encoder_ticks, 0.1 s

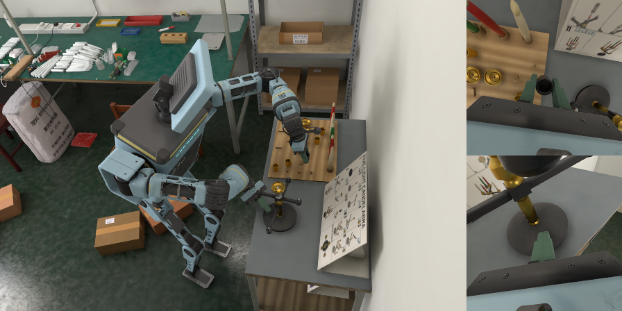R joints 106 -15 -127 92 -141 97 -40, 462 48 32, 81 -24 -54, -29 -96 -1, 0. L joints 107 55 -88 106 -108 82 -114, 538 298 158, 29 6 -96, 22 -97 1, 29. Torso joints 443. Base. Camera 950 -772 1445, -41 54 -73, 86 49 -12
3249,1879,598,3098,445,3150,1598,0,3271,2673,1050,3259,817,2976,747,29,443,0,0,2048

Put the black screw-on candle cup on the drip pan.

3237,1885,590,3083,449,3122,1589,0,3321,2619,1062,3267,855,3029,770,15,443,0,0,2048
